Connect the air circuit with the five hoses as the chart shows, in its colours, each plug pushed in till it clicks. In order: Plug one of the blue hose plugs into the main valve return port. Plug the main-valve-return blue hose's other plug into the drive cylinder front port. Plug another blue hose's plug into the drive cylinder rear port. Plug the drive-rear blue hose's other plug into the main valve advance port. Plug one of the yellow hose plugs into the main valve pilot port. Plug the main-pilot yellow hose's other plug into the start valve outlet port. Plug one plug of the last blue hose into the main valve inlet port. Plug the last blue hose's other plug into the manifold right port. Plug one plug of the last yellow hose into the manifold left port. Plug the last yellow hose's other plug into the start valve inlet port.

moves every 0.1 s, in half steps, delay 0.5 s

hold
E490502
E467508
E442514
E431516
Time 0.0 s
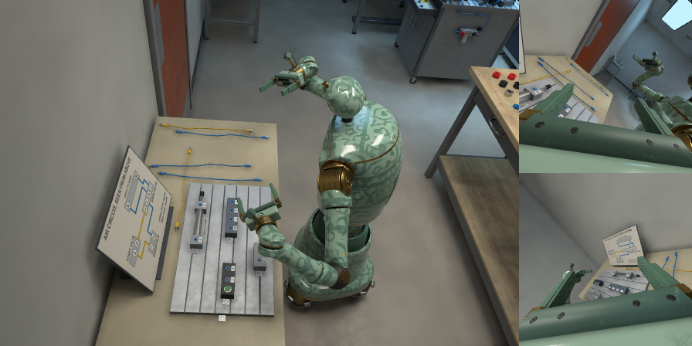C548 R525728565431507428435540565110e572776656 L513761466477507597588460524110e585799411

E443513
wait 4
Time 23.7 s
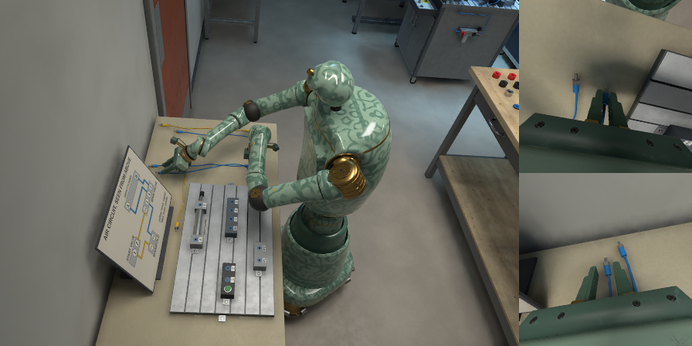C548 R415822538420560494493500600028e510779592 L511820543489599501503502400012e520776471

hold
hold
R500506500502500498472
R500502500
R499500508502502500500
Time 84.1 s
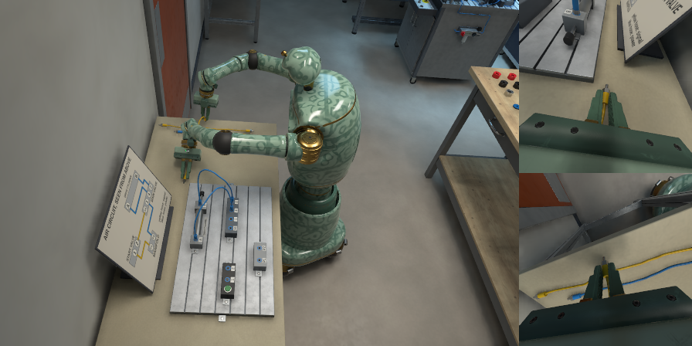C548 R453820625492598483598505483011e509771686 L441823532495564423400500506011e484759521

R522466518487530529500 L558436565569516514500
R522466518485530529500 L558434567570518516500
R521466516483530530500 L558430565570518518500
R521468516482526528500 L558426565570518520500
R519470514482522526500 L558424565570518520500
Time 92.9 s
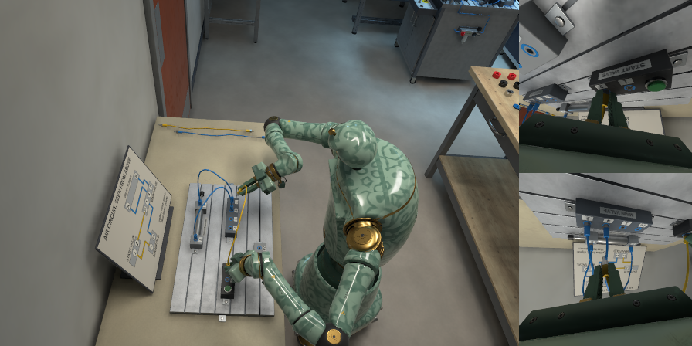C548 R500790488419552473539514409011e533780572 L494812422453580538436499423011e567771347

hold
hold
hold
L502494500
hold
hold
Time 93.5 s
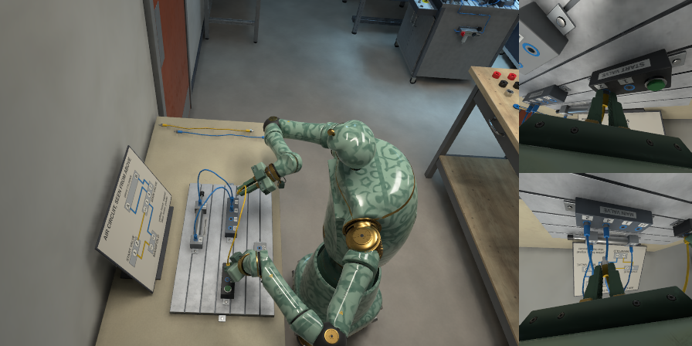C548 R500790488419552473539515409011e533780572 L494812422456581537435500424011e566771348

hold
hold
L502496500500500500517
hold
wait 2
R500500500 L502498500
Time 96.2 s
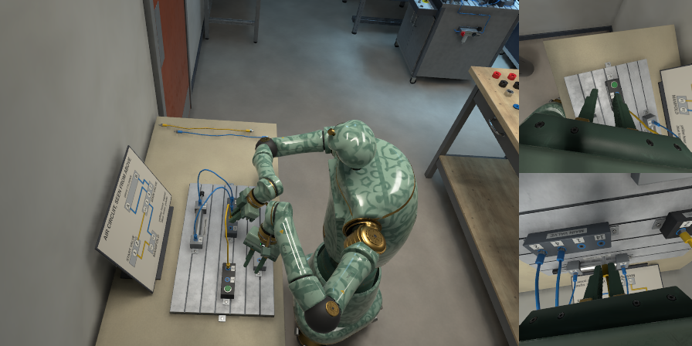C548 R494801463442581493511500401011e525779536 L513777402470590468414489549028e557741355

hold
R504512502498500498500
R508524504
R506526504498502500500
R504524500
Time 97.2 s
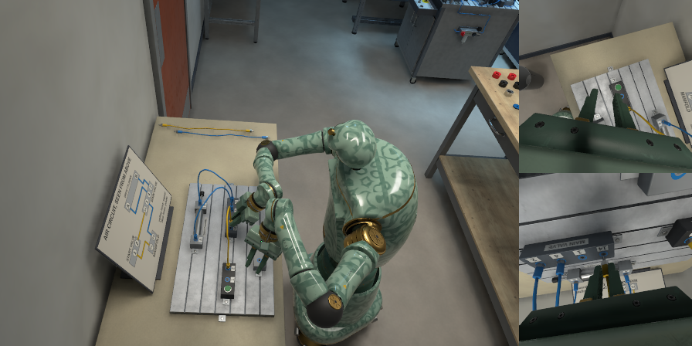C548 R494808463442581493510498400011e527784537 L513776401471589465415493552028e557739355

hold
R502514500
R502522500
R502528500
R502532500
R502526500
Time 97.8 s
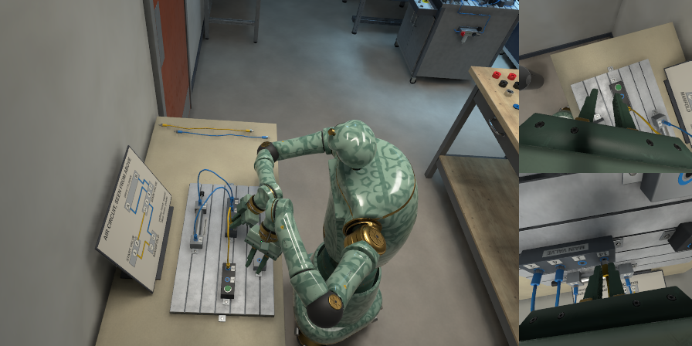C548 R494809463441580493510498400011e527785537 L513776401471589465415493552028e557739355

hold
hold
R502510500 L498500500
R504498500
R504496500
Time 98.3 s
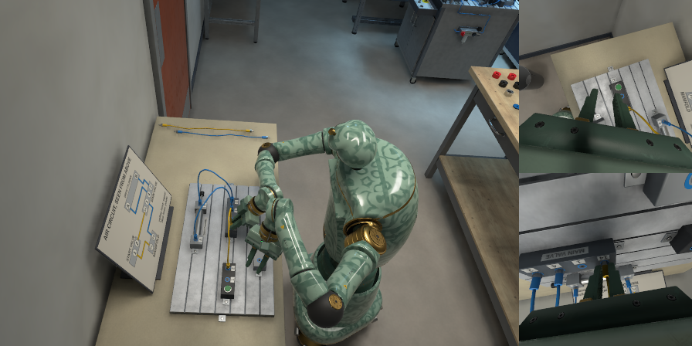C548 R494811463439579493510498400011e528787538 L514776401471589465415493552028e557739355

R504494500
hold
hold
R504494500500500498517
hold
hold
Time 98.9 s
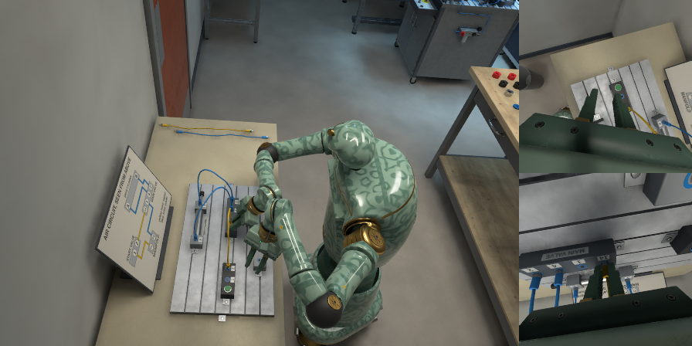C548 R494811463442581493510498400011e527786538 L513776401471589465415493552028e557739355

hold
R502498500 L500500502500502500500
R510482502 L500502512504508500500
R520462504 L498504524508514502500e500506498
R528444512496502500500e490464508 L494506540512526504500e496512498
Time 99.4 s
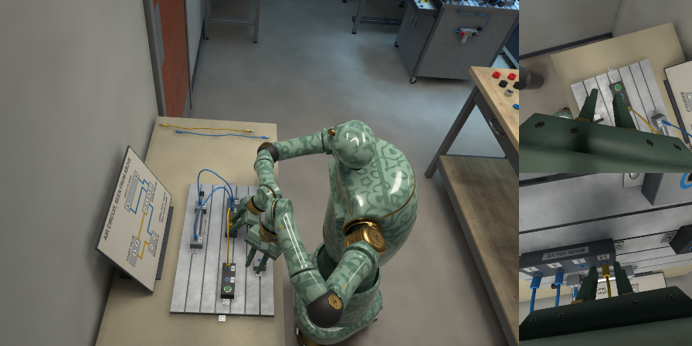C548 R494811463442581493510498400028e527786538 L513776401471589465415493552028e557739355

R530432524492508498500e486452522 L493506556516536506500
R521430550482518496500 L489510568518544508500
R511432572472528492500 L487510574520548512500
R507434584466532488500 L487510580520550518500
R505436586466534488500e513464594 L489508578518550522500e486560502
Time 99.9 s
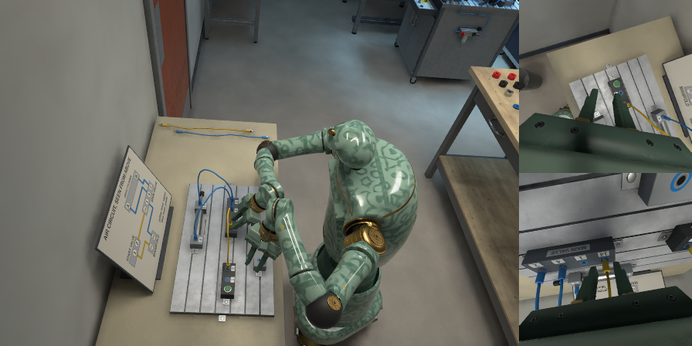C548 R497805464442581493510498401028e526781538 L512777405468590471419490558028e557740355

R503438582468534488500e519470588 L491506566514544520500
R503446574472530488500e525472580 L493504554512534518500
R503458556478522490500e523478560 L496502538508524514500
R502472538486514494500e516486540 L500500524504514510500
R500486518494508496500e506492518 L500500512
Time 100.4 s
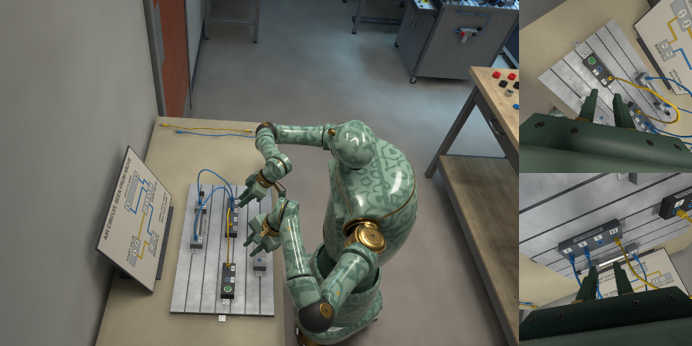C548 R502787480445582485489475404028e526768558 L509779424452588502452472583028e552753355

L500500504502502502500
hold
R502500500
hold
B500498501
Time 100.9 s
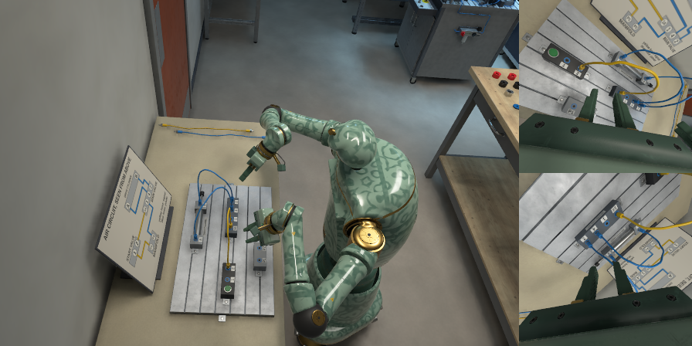C548 R502776496448583479467458415028e530763572 L508780435444580521477461589028e551759356

B500492502
B500486503
B501480505
B501475507
B501469508
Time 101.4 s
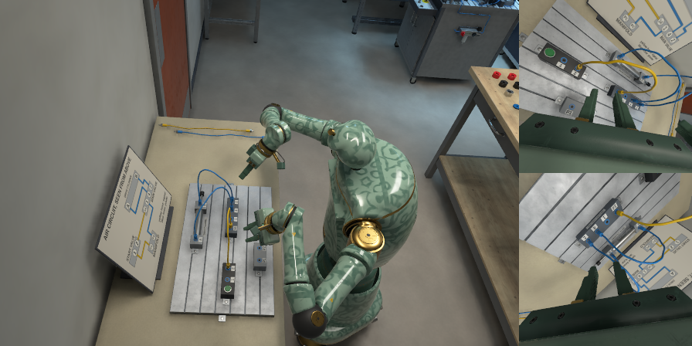C548 R502776496448583480467458415028e530763572 L508780435444580521478460589028e551760356

B501464509
B502458510
B502454511
B502450513
B502445514
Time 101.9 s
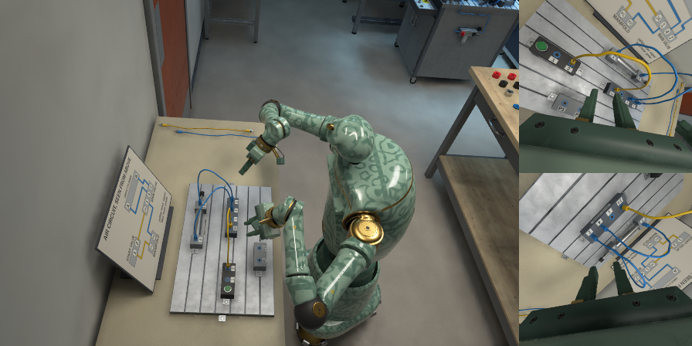C548 R502776503449583479468459415028e528763582 L508780443443580520476460589028e554760366

B503441515
B503438515
B503436516
B503433517
B503432517
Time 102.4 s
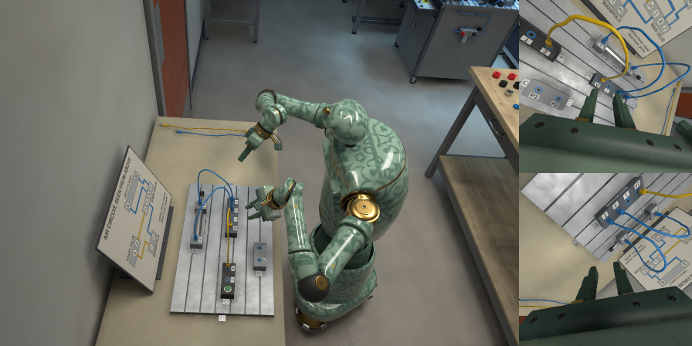C548 R500776522450583477472459413028e523763603 L509780462443580518472460588028e558760389

B503430517
B503428518
B504428518
B504429518
B503430517
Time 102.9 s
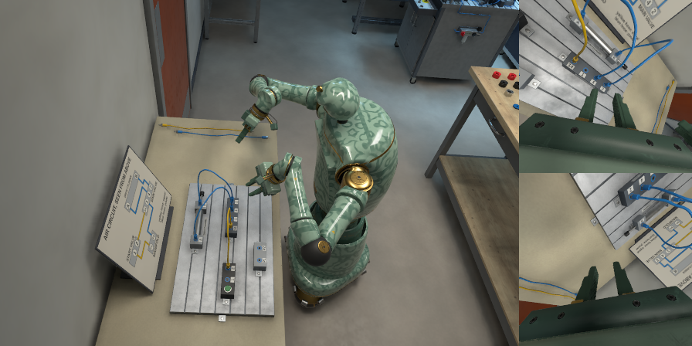C548 R496776549451583474477458412028e513763631 L508780490442580515467460586028e561760420

B503430517
B503431517
B503433517
B503436516
B503438516
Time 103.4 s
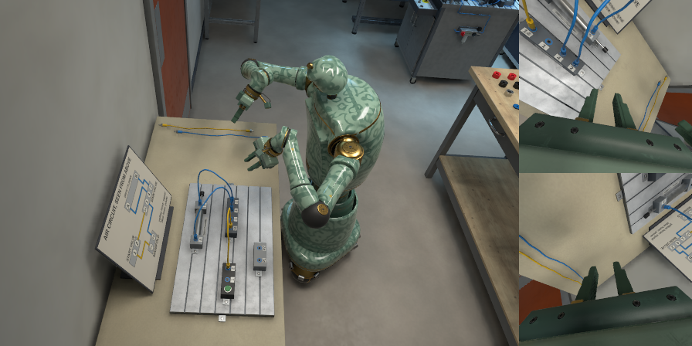C548 R489776579453583470483458411028e501763662 L506780520441580511461460583028e563760454

B503443514
B502446513
B502450513
B502455512
B502459510
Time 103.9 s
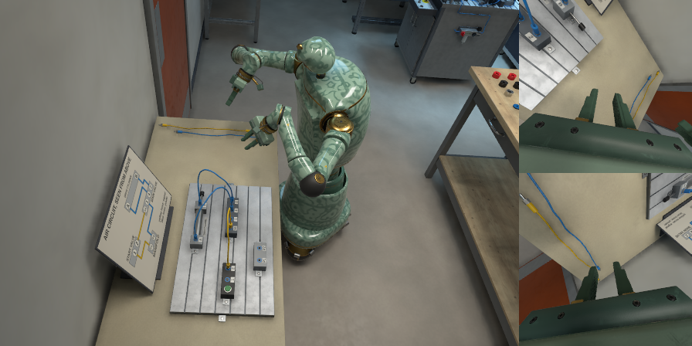C548 R481776606455583467489458410028e488763689 L501780548440580507456460581028e563760486

B501464508
B501470507
B501475506
B501481505
B500487504
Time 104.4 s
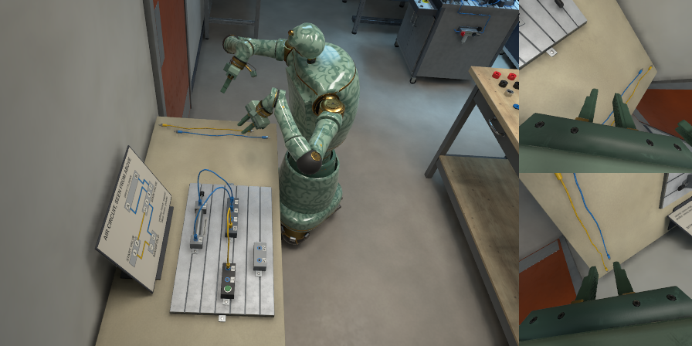C548 R474776626457583465493458409028e478763709 L497780570440580504452460579028e562760509

B500493502
hold
hold
R516514484506498489500 L484502497497504501500
R536530467512496476500 L465506493494508500500
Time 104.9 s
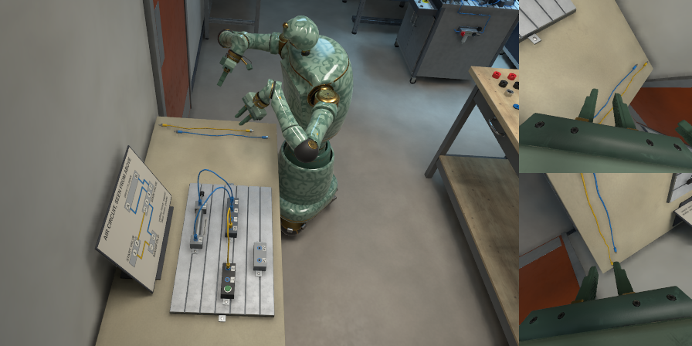C548 R470776637457583464495458409028e472763718 L494780581440580502451461578028e561760520

R556550444519494462500e497478438 L439512487489514501500
R571562430524490451500e499488418 L420516482487518502500
R584568428525488443500e505512405 L408516479485520501500
R590570430524486440500e514534406 L402516479482520503500
R596570437522482438500e521550410 L401516481482520503500
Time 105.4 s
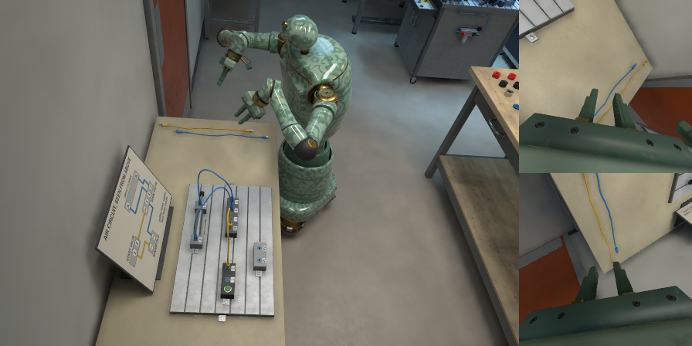C548 R472778635463586466494461408028e472762714 L492781581440580502452462579028e559761521

R602570445518480437500e529564417 L404516479482522503500
R603568449515480435500e535574425 L408516479484520503500
R596560457511480439500e540574435 L420514482486518504500
R575544470507484454500 L440510489489514503500
R550528481502490469500 L463502492492508504500
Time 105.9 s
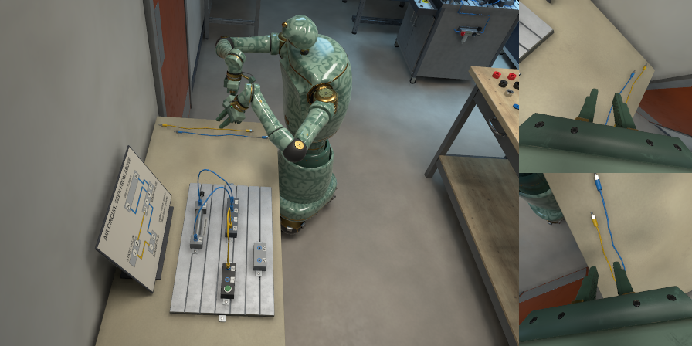C548 R492795617511598486492487401028e474766690 L468785576440580502467473590028e547768527

R526514490501496484500 L482498496
R509504497
hold
hold
hold
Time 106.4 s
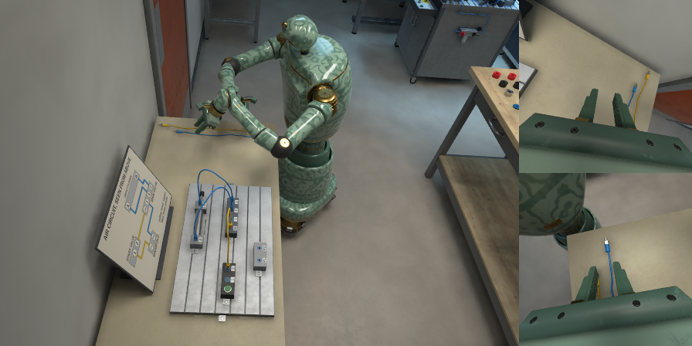C548 R515811606558581504506500400028e483781675 L448789571440580502482485597028e537772535

hold
R499500502
hold
hold
hold
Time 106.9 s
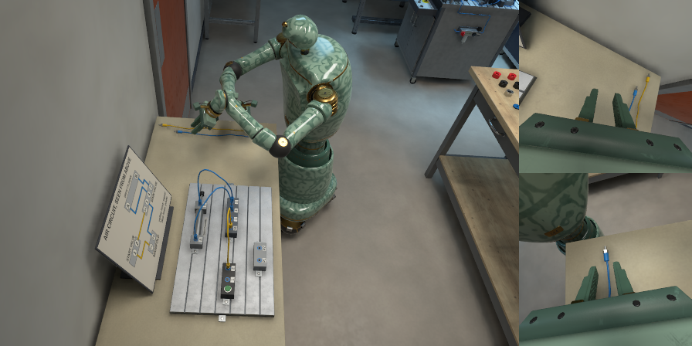C548 R517812605562578505507500400028e484782674 L446789571439579501482485597028e537772535

R515512500499502489500
R529526501499506477500
R542538501500508468500
R548546501501510465500
R540544500501508471500
R527536502501504484500e525546508
R516528503
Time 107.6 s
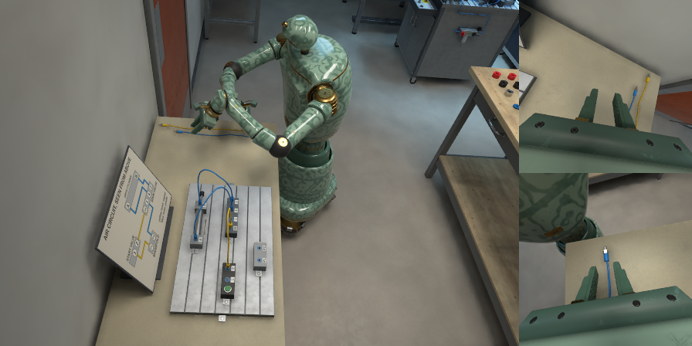C548 R519814605566575504506500400028e485787675 L446789570439579501482485597028e537772535

R510522503
R506510502500500500500
R504508501500500500500
L500500500
hold
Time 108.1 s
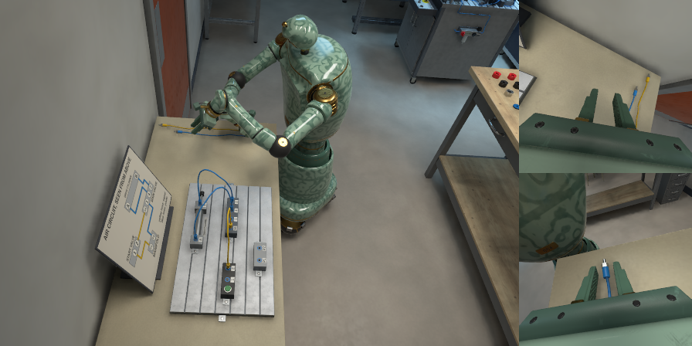C548 R528825605582557500500500400028e491801678 L446789571439579501482485597028e537772535

R504508501501500503472
R502504501
R501500503
hold
hold
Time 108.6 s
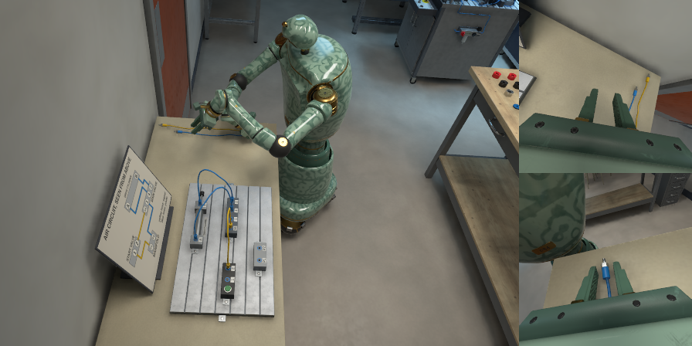C548 R529826605582557499499499400028e491801678 L446789571439579501482485597028e537772535

hold
R500500500
hold
hold
R499482502501500511500 L494510517498502499500
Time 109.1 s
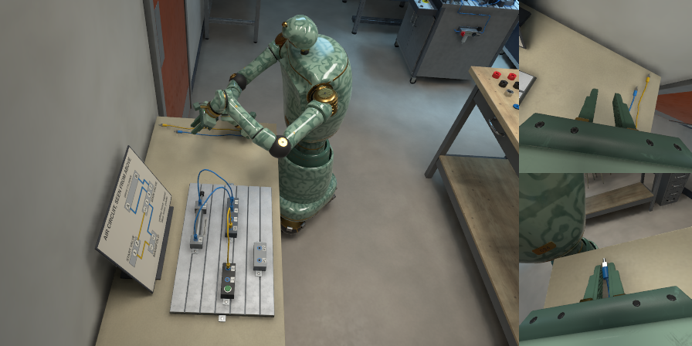C548 R529826605582557499499500400011e491801678 L446789571439579501482485597028e537772535

R499464502500500525500 L486522536496504499500
R494466506497496543500 L477536560494508500500
R487478513494494557500e473448498 L471548577491510501500
R482490517496494564500e475448498 L469554584489510501500
R479500520495492568500e479446493 L467554588489510501500
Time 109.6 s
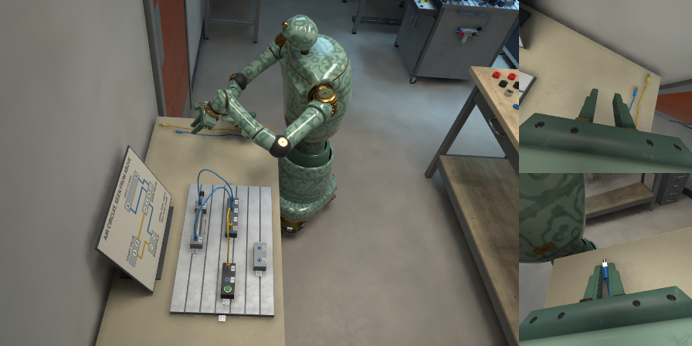C548 R529825605580559499499500400012e490800678 L446790572439579501483486597028e536773536

R477502518496492564500e484448491 L466554586489512503500
R481500515497492554500 L469548576488512505500
R486500510498494537500 L477536558491508503500
R492500506499496523500 L488524538495504503500
R497498503 L494510519
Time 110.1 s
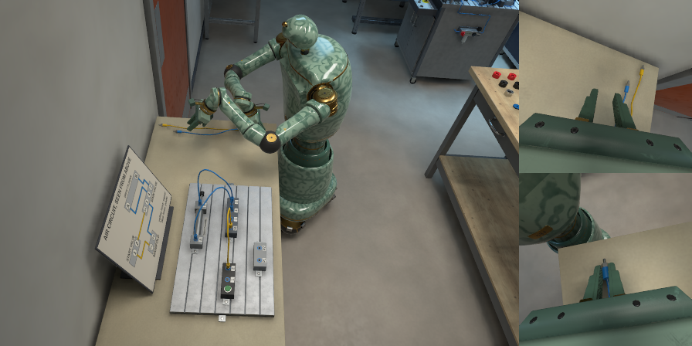C548 R525820609540592499505497400012e483786677 L438803591440580500491494599028e526778549

R501498503501500503500 L498502506
hold
L502500501500502500500
hold
L502498501
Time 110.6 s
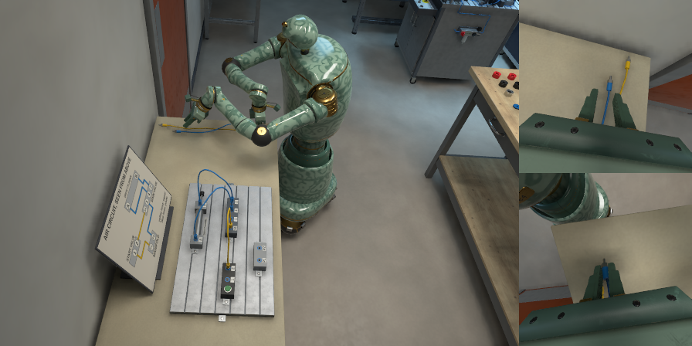C548 R522820611510599499510498401012e482778675 L432812605438579498497500600028e520782560

hold
hold
L500498500
hold
hold
hold
